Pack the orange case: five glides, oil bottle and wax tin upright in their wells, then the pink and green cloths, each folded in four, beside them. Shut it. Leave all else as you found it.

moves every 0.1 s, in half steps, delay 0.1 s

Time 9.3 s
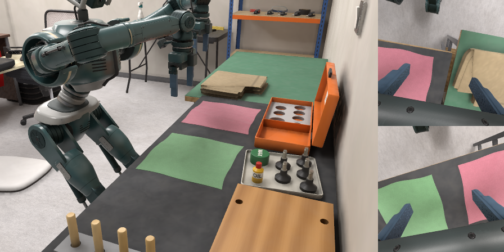C525 R497588506500600500541500591110e437542461 L513576591499600501541500591110e487533660

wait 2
L498500496496498502500
L493502490493492503500
L488502484488488508500
L482500475483484510500e494500507
L479498468480478514500e493498508
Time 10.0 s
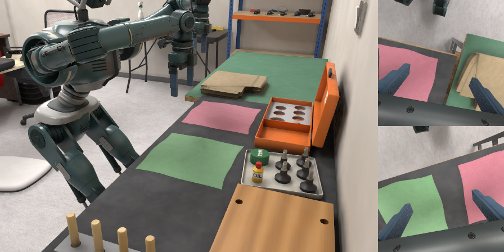C525 R497588506500600500541500591110e437542461 L511576588496600494534507594110e487534660

L473496462475472518500e493502510
L471492456471466522500e493508514
L468484451469460528500e492508515
L466476445466456536500e492508515
L466466441465450543500e491510518
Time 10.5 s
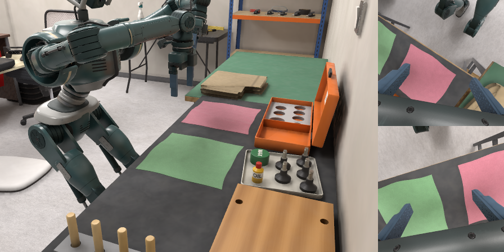C525 R497588506500600500541500591110e437542461 L503573577482592466500534594110e485534663

L468454440464446550500e490512520
L474442439461442558500e488512521
L482430442461438569500e486514522
L493420448463438577500e488516521
L508412455464438588500e486514522
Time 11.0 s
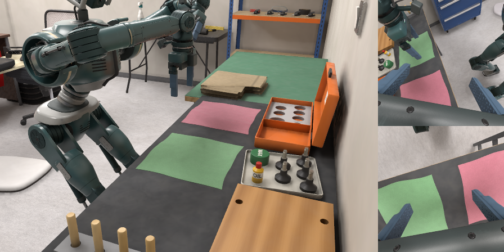C525 R497589506500600500541500591110e437542461 L496559561470560426433542561110e482537668

L523406463461438597500e486516522
L540406473461438606500e487518519
L557412480463442614500
L575424490463446621500
L588444499464448627500
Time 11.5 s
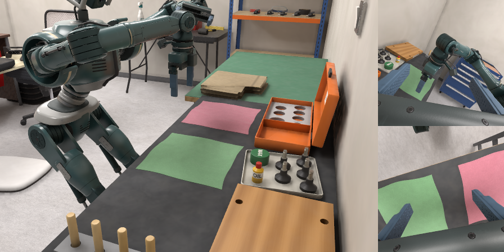C525 R497588506500600500541500591110e437542461 L506534552489507401406466507110e479541673

L596468508463450630500
L601494517463450630500
L601524528465452629500
L595550538465450629500
L585574544466448626500
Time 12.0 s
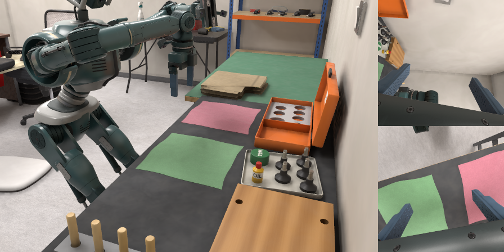C525 R497588506500600500541500591110e436542461 L532532556540494409498400506110e479542674

L567592550467446619500
L550598556474442609500
L531594563481442597500
L513586562490446584500
L498578563497448574500
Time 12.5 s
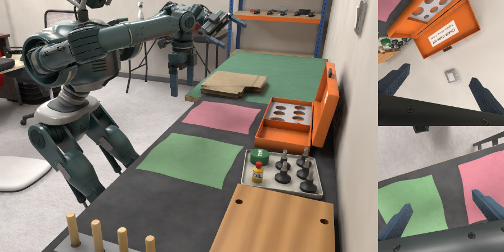C525 R497588506500600500541500591110e437542461 L546556571569535437570447548110e479543674

L484568560503452567500
L470558558506458561500
L460550556509462558500e503496496
L450544554512466554500e505498496
L446540549512470550500e503498496
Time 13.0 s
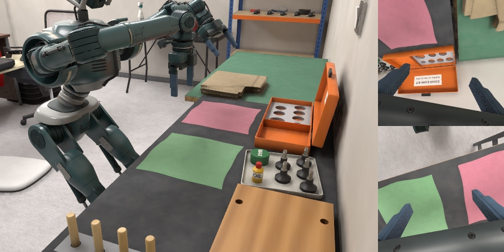C525 R497588506500600500541500591110e437542461 L539573586556576466564486575110e479541673

L445532548512472545500e502500499
L447524547512476541500
L449520546513480538500
L454514543513484532500
L461510540511486528500
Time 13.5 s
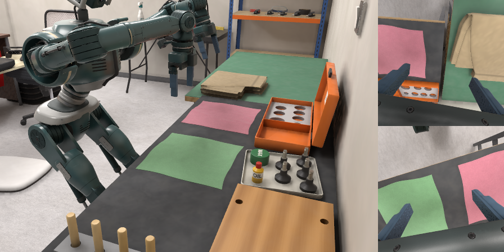C525 R497588506500600500541500591110e437542461 L525580599528595486549499587110e479542674

L466508536509488524500
L471508529508492518500
L477506522507494515500
L485502516505496511500
L493500508503498505500
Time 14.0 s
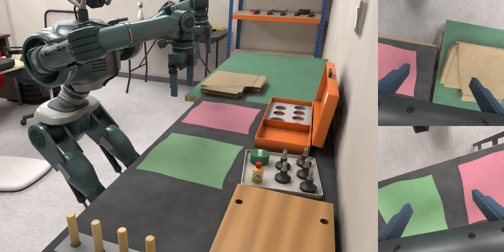C525 R497588506500600500541500591110e437542461 L517582607511599495541500591110e478543675

L497500504501498502500
hold
hold
hold
B504498494
B512493483
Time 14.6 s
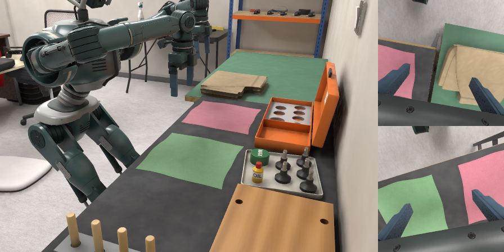C525 R497588506500600500541500591110e437542461 L517582608509599496540500592110e478543675

B521487469
B529482457
B536478446
B542474437
B546470430
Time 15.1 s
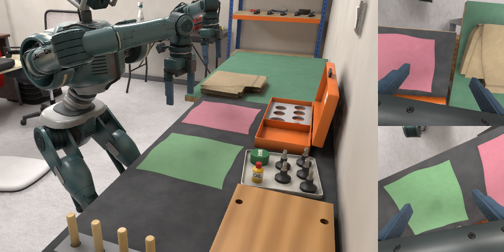C525 R496588482500600500552500586110e430542445 L528582581509599495551500586110e498543652

L499500498 B549468426
B550467424
B549468425
B547469428
B543472434
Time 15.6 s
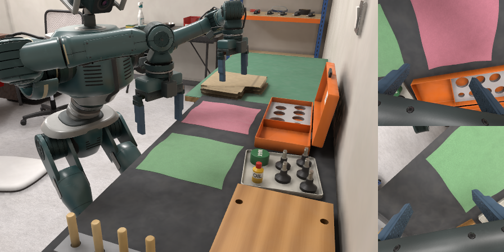C525 R483588431500600500573500568110e410542414 L541582517507600493573500569110e532543594

B538475441
B532480451
B525485463
B517491476
B508496489
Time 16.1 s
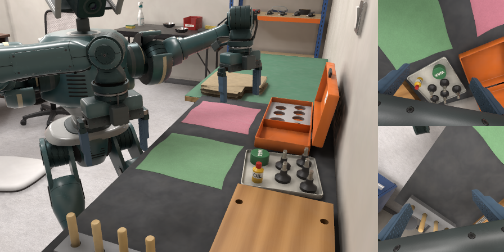C525 R464589396500600500586500552110e389542394 L539582469505600492585500552110e546543546

hold
hold
hold
hold
hold
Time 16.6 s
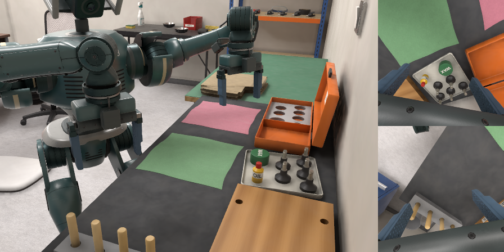C525 R462588394500600500586500550110e387542393 L538582465505599491586500551110e546543542

hold
L512510492499492498460
L524520485499484498460
L540534477497474499460
L550542470496466497460
L555546468496464495460
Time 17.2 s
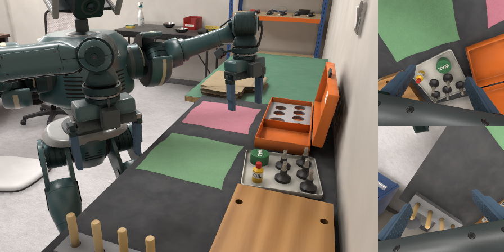C525 R462588394500600500586500550110e387542393 L543586462507599491580500560086e547544540

L555546466497464495460
L555546468496462495466
L556546465496462495500
L555546468496464495500
L552544469496466495500
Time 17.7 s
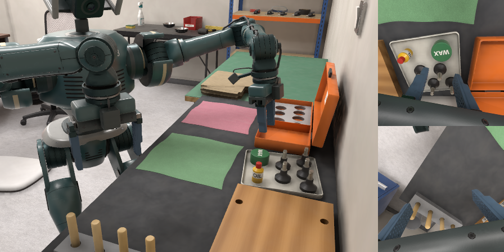C525 R462588394500600500586500550110e387542393 L558598453514599492554499584041e549544532

L542534476496472495500
L529524482498480496500
L515512489499490498500
hold
hold
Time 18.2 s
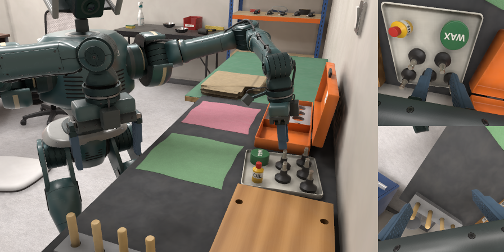C525 R462588394500600500586500550110e387542393 L567607447518598494534500594034e549545524

hold
hold
L505514502500500500490
L509530505
L508540503
L503536501
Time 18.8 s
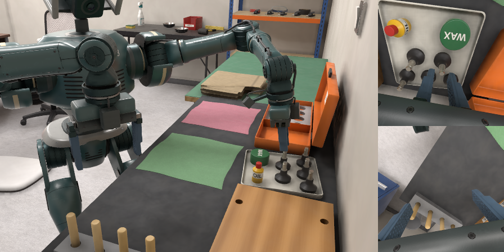C525 R462588394500600500586500550110e387542393 L568609447518598493534500594024e550547525

L500522500
hold
hold
L500498500500500500484
L500500500
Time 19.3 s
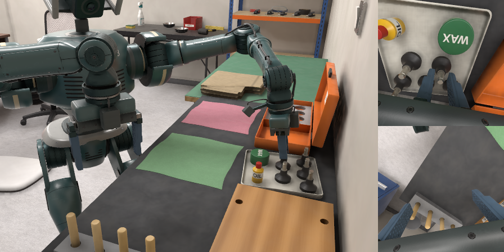C525 R462588394500600500586500550110e387542393 L569615447518598493534500594024e550548524

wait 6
L500502500
hold
hold
L501480502
L499454503
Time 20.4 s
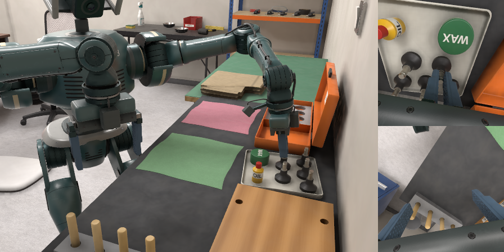C525 R462588394500600500586500550110e387542393 L569613447518598494534500594010e550548524

L502424510
L509412524
L523434555
L535466585
L542488600
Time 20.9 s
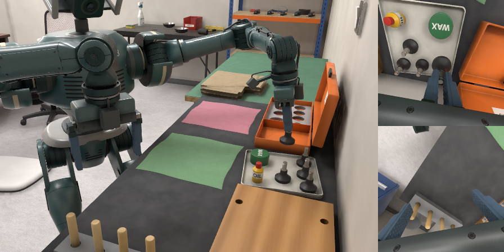C525 R462588393500600500586500550110e387542393 L572597456518598493534500594010e549546531

L543496601
L541500602
L541500602
L541500602
L541500602
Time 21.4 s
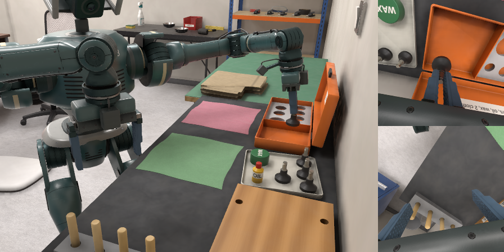C525 R462588394500600500586500550110e387542393 L585596486518598493535500594010e545561556

L541500602
L543500601
L543500601e477548531
L541500602
L540500600
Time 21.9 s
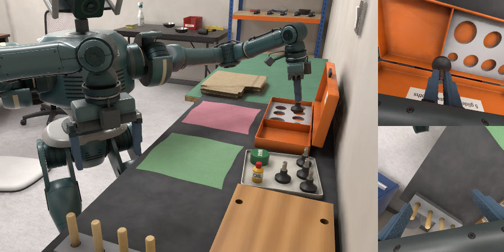C525 R462588394500600500586500550110e387542393 L595596511518598493535500594010e540571565

L541500602
L543500601
L543500601
L542500600
L541504598
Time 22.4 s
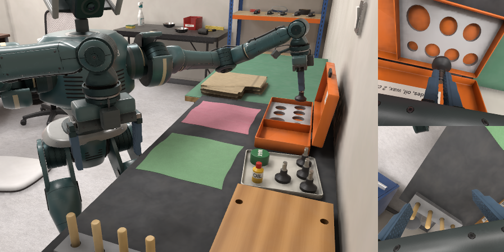C525 R462588394500600500586500550110e387542393 L607596538518598493535500594010e536577569

L535522585e500504500
L528540564e496512502
L516544534
L507538510
L502522499
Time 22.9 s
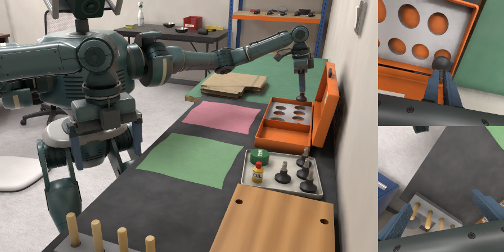C525 R462588394500600500586500550110e387542393 L614605555518598494535500594010e535579570

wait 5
L500498500
hold
hold
hold
L500506500
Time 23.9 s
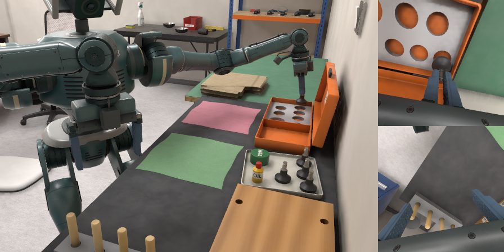C525 R462588394500600500586500550110e387542393 L614606555519598494535499594010e535579571

L500514500
L501518502
L501516502
L500510500
hold
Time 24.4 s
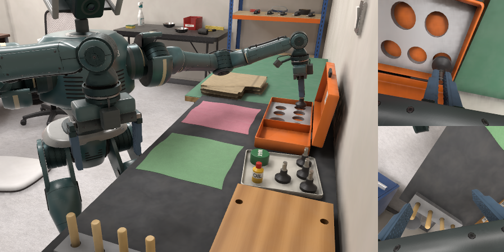C525 R462588394500600500586500550110e387542393 L614609555519598494535500594010e534580571

hold
hold
L498506501
L498512501
L498514501
L500514500
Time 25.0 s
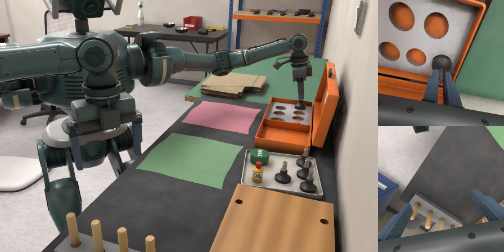C525 R462588394500600500586500550110e387542393 L613611555518598494534499594010e533581572

L500516500
L500516500
L500510500
hold
hold
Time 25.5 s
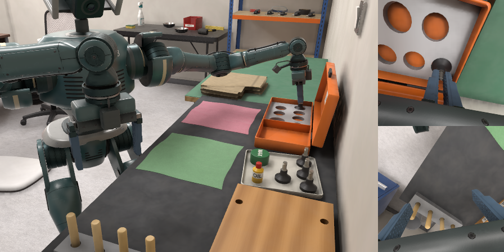C525 R462588394500600500586500550110e387542393 L613615555519598494535500594010e533582572

hold
hold
L501502502
hold
hold
hold
L500502500500500500518
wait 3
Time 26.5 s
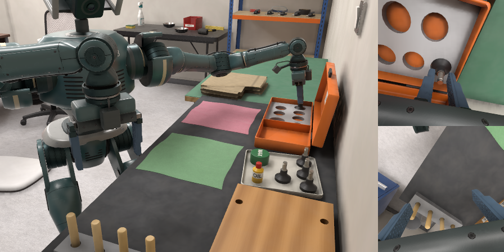C525 R462588394500600500586500550110e387542393 L613615555518598494535500594027e533582572

hold
hold
L500488500
L500468500
L493456479500500500506e509494491
L480456448
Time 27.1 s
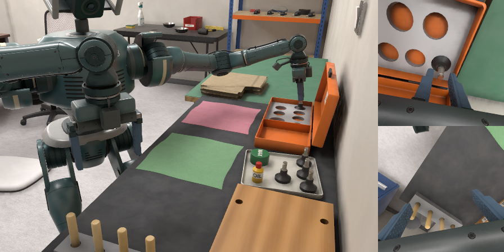C525 R462588394500600500586500550110e387542393 L613610555519598494534500594028e533581572

L468470422
L461486406
L460498400
L459502398e508498489
L459502398
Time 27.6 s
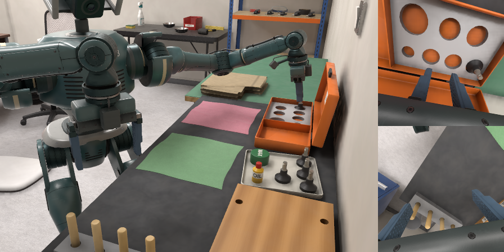C525 R462588394500600500586500550110e387542393 L604605532519598494534499594034e534580571

L458500396
L458502396
L460502395
L460502395
L458500396
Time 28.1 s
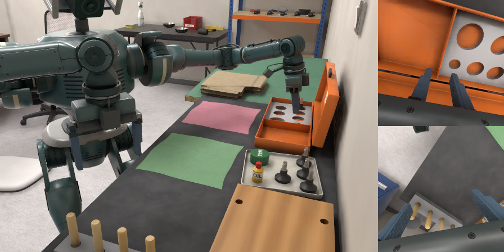C525 R462588394500600500586500550110e387542393 L593605504519598494534499594034e539574566

L459500398
L461500397
L460502395
L458502396
L459500398
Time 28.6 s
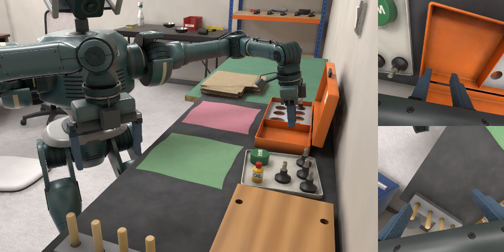C525 R462588394500600500586500550110e387542393 L581606477519598494534499594034e546559553

L459500398
L458500396
L458500396
L462500399
L461500401
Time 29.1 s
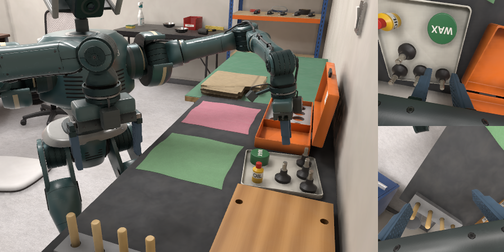C525 R462588394500600500586500550110e387542393 L570606449518598494534499594034e550547530

L464500413
L474500435
L484500461
L494500483
hold
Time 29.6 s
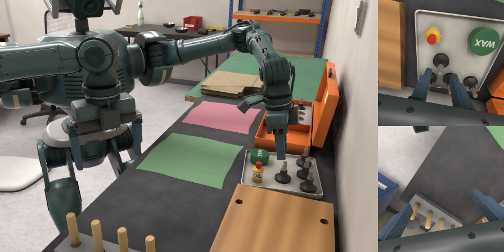C525 R462588394500600500586500550110e387542393 L562606432518598494534500594034e548544510

L501500502500502500500
hold
hold
L509510500
L515520500500500500490
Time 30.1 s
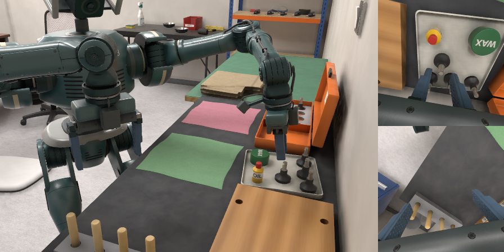C525 R462588394500600500586500550110e387542393 L563606432518598493535500594034e548544510

L513528499
L506530499
L502528499
L500524500
L500514500
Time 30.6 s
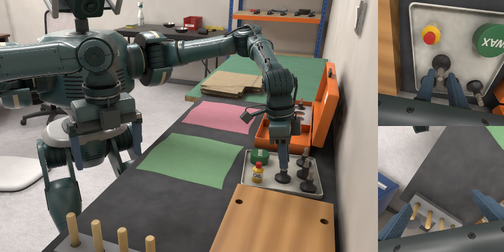C525 R462588394500600500586500550110e387542393 L565613432518598493535500594024e548547509

hold
hold
L500500500500500500484
hold
hold
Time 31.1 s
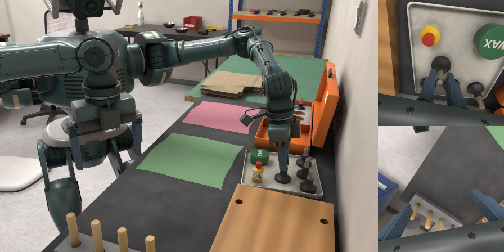C525 R462588394500600500586500550110e387542393 L565614432518598494535500594014e548548509

hold
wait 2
L500480500e496486502
L500456500
L503428507
L507416521
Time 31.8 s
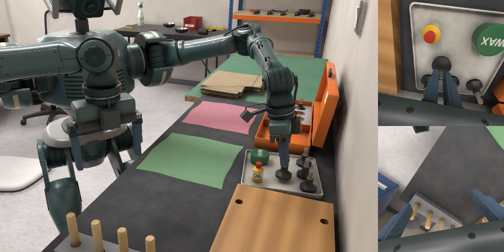C525 R462588394500600500586500550110e387542393 L565610432519598493535500594010e548545509

L519432551
L529460577
L537484593e506510588
L538494597
L537500599
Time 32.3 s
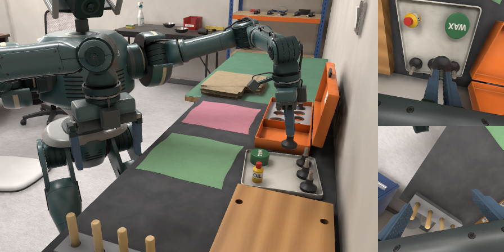C525 R462588394500600500586500550110e387542393 L571596447518598493535500594010e549544525

L537502599
L537500599
L539498599
L539500599
L537500598
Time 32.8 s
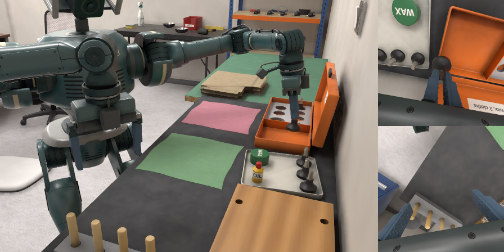C525 R462588394500600500586500550110e387542393 L581596473518598493535500594010e547554547

L537500598
L537500598
L539500599
L539500599e478544532
L537500598
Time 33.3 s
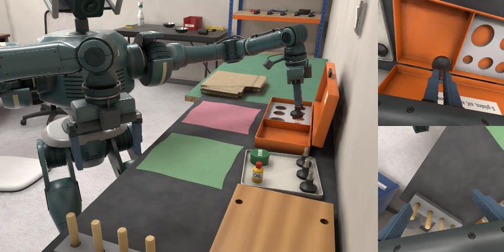C525 R462588394500600500586500550110e387542393 L592596500518598493535500594010e542567562

L537500598
L537500598
L537500598
L538504597
L536514591500498500500
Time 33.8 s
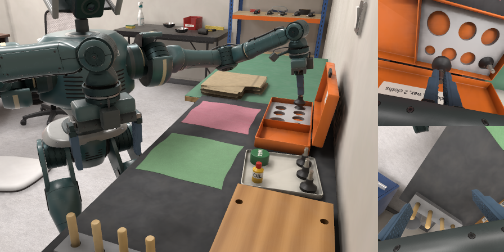C525 R462588394500600500586500550110e387542393 L603596529518598493535500594010e537576569

L527540567e487522510
L516564539e485528511
L509562514e485522511
L504544503e490516507
L500522500
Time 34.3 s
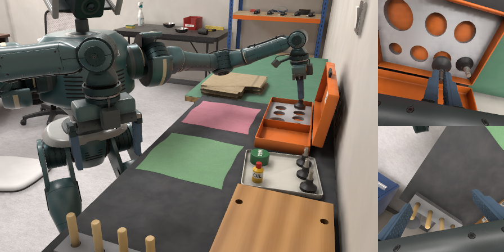C525 R462588394500600500586500550110e387542393 L608607542518598493535500594010e534580571

hold
hold
hold
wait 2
L499498498
hold
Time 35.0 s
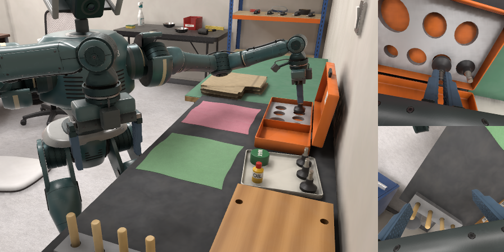C525 R462588394500600500586500550110e387542393 L608610542518598493535500594010e533582572

hold
hold
L502504499
L504510500
L503514501
L500514500
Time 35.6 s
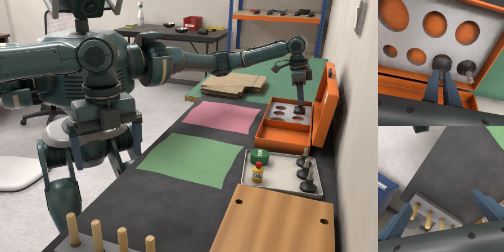C525 R462588394500600500586500550110e387542393 L609611541518598493535500594010e533582572

L500516500
L500518500
hold
L500504500
hold
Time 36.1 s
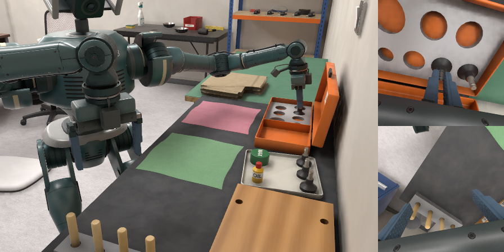C525 R462588394500600500586500550110e387542393 L609615541518598493535500594010e532582572

hold
L500500500500500500518
hold
hold
hold
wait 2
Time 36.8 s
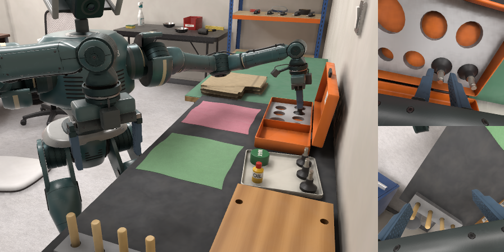C525 R462588394500600500586500550110e387542393 L609615541518598493535500594028e532582572

L500490500
L500468500
L493456481500498500506
L483456449500496500500
L474468421500494500500
L470486406500492500500
